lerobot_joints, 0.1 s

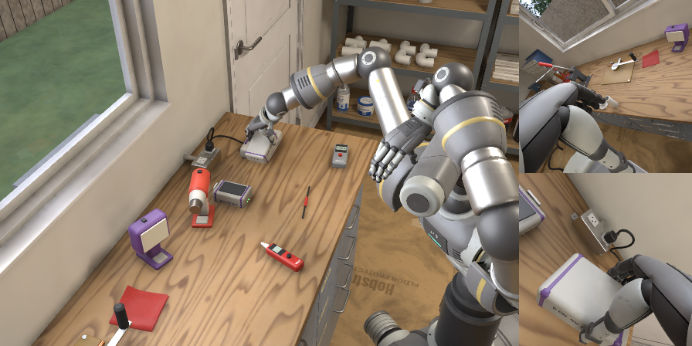R joints 43 128 -57 99 86 -40 44, 373 -704 132, -28 -11 -95, 65 -76 -10, 69, tips 12 -2 105, 18 79 106, 3 80 106, -10 79 102, -23 81 89. L joints 167 17 -64 103 -66 115 -84, 365 -23 491, 0 0 -100, -100 0 0, 81, tips 13 10 103, 18 -89 104, 3 -89 105, -11 -90 102, -24 -88 86. Torso joints 172. Camera 954 702 1179, -30 -73 -61, -92 39 -3
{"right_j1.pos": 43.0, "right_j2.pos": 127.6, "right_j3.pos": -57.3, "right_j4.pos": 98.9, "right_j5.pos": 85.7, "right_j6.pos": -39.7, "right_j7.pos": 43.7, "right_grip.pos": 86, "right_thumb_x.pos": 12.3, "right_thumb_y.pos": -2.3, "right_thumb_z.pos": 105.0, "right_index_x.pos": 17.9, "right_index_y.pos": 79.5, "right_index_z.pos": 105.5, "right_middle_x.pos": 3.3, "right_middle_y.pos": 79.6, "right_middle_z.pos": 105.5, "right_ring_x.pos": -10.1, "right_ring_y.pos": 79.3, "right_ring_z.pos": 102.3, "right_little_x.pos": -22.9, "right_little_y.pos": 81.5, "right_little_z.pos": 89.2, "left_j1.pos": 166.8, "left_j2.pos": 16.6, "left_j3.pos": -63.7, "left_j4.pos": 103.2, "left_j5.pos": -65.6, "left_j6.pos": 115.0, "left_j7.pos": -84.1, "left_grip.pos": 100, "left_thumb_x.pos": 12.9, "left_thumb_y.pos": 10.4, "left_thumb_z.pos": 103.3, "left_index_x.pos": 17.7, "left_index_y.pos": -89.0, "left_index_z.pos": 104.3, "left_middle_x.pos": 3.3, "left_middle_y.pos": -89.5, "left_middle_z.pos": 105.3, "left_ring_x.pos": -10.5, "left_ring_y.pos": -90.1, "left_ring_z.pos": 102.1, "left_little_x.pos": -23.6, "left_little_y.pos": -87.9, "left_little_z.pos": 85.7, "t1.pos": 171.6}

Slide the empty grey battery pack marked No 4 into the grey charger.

{"right_j1.pos": 50.9, "right_j2.pos": 124.7, "right_j3.pos": -61.2, "right_j4.pos": 93.1, "right_j5.pos": 97.2, "right_j6.pos": -37.1, "right_j7.pos": 31.2, "right_grip.pos": 67, "right_thumb_x.pos": 10.4, "right_thumb_y.pos": 38.7, "right_thumb_z.pos": 102.0, "right_index_x.pos": 16.9, "right_index_y.pos": 56.0, "right_index_z.pos": 105.5, "right_middle_x.pos": 3.4, "right_middle_y.pos": 67.1, "right_middle_z.pos": 104.5, "right_ring_x.pos": -9.7, "right_ring_y.pos": 72.8, "right_ring_z.pos": 102.4, "right_little_x.pos": -22.9, "right_little_y.pos": 79.9, "right_little_z.pos": 90.0, "left_j1.pos": 166.7, "left_j2.pos": 16.6, "left_j3.pos": -63.7, "left_j4.pos": 103.2, "left_j5.pos": -65.6, "left_j6.pos": 115.0, "left_j7.pos": -84.1, "left_grip.pos": 100, "left_thumb_x.pos": 12.9, "left_thumb_y.pos": 10.4, "left_thumb_z.pos": 103.3, "left_index_x.pos": 17.7, "left_index_y.pos": -89.0, "left_index_z.pos": 104.3, "left_middle_x.pos": 3.3, "left_middle_y.pos": -89.5, "left_middle_z.pos": 105.3, "left_ring_x.pos": -10.5, "left_ring_y.pos": -90.1, "left_ring_z.pos": 102.1, "left_little_x.pos": -23.6, "left_little_y.pos": -87.9, "left_little_z.pos": 85.7, "t1.pos": 171.7}
